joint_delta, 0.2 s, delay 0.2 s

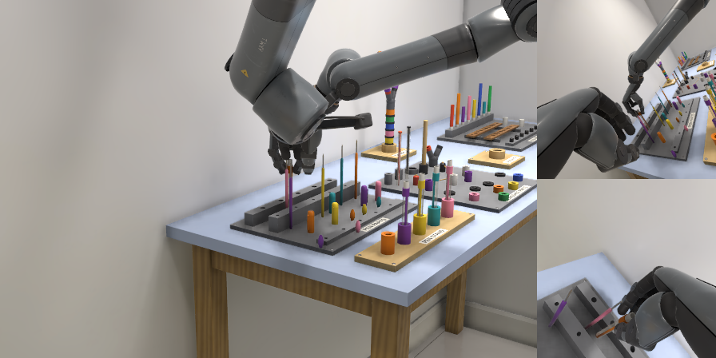R joints 29 19 -35 54 21 -36 21, 669 -196 102, 0 0 -100, 98 18 0, 10, tips 17 34 123, 25 61 124, 6 59 125, -13 40 67. L joints 49 63 -85 93 -160 -19 -129, 487 87 207, 17 -48 -86, -50 71 -50, 14, tips 17 -32 124, 25 -62 124, 6 -62 125, -14 -63 121. Torso joints 889. Camera -12 1062 491, 48 -83 -28, -87 -50 -1

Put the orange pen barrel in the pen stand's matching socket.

R501499500497500502500490t500500500i500493500m500497499r500500500 L500500500499500500500499t500500499i500500501m500500500r500500500
